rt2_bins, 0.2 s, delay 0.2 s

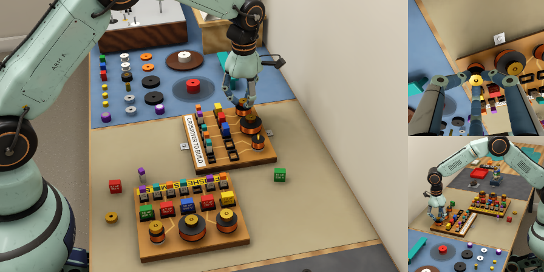R 516 191 67, 0 0 -100, -77 -64 0, 20, tips 0 -18 146, 16 9 146, -15 9 147. Base. Camera 224 -832 809, 14 77 -63, 98 -21 -5

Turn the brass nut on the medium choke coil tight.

0 128 128 128 128 128 211 205 128 127 128 128 128 128 127 128 128 128 128 128
